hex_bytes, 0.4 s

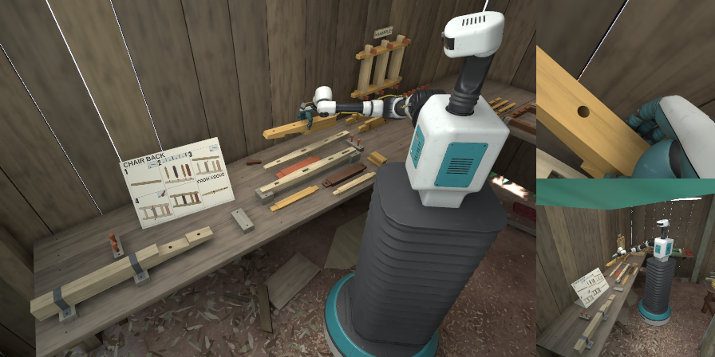R 145 852 1398, -1 100 -1, -53 0 85, 41, tips 17 19 125, 22 76 125, 4 75 125, -12 74 121, -29 71 109. Base. Camera 1019, -4 65 76, 100 6 0

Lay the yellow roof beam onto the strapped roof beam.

7F67FB7FC800800800B9280080080080080080080080080080080080080080080084493194B
